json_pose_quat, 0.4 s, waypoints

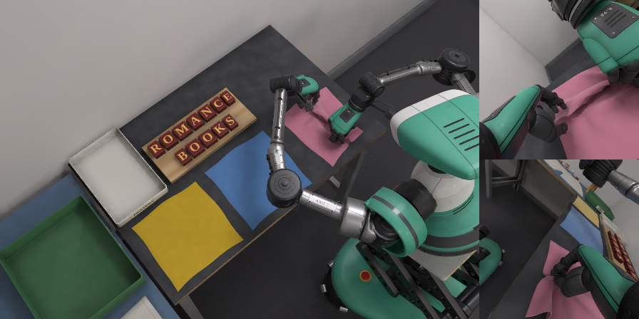R 427 37 15, -1 1 -100, 1 100 1, 0, tips 13 42 121, 25 50 126, 5 54 122, -10 43 56, -22 42 51. L 595 37 38, -1 -1 -100, 2 100 -1, 26, tips 13 -27 124, 28 -66 128, 4 -69 127, -9 -40 64, -22 -40 57. Base. Camera -4 769 1520, 36 -26 -90, -64 -76 -4
{"right": {"position": [0.427, 0.037, 0.015], "rotation": [0.004, -0.003, -1.000, -0.003], "gripper": 0.000, "thumb": [0.013, 0.042, 0.121], "index": [0.025, 0.050, 0.126], "middle": [0.005, 0.054, 0.122], "ring": [-0.010, 0.043, 0.056], "little": [-0.022, 0.042, 0.051]}, "left": {"position": [0.595, 0.037, 0.038], "rotation": [0.003, -0.008, -1.000, 0.003], "gripper": 0.026, "thumb": [0.013, -0.027, 0.124], "index": [0.028, -0.066, 0.128], "middle": [0.004, -0.069, 0.127], "ring": [-0.009, -0.040, 0.064], "little": [-0.022, -0.040, 0.057]}, "base": [0.000, 0.000, 0.000]}

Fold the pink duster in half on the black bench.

{"right": {"position": [0.427, 0.036, 0.012], "rotation": [0.005, -0.006, -1.000, -0.002], "thumb": [0.019, 0.067, 0.109], "index": [0.017, 0.030, 0.116], "middle": [0.006, 0.045, 0.117], "ring": [-0.010, 0.043, 0.055], "little": [-0.021, 0.042, 0.051]}, "left": {"position": [0.592, 0.033, 0.031], "rotation": [0.004, -0.008, -1.000, 0.003], "gripper": 0.040, "thumb": [0.013, -0.019, 0.123], "index": [0.025, -0.074, 0.126], "middle": [0.005, -0.075, 0.126], "ring": [-0.010, -0.040, 0.066], "little": [-0.022, -0.040, 0.059]}}
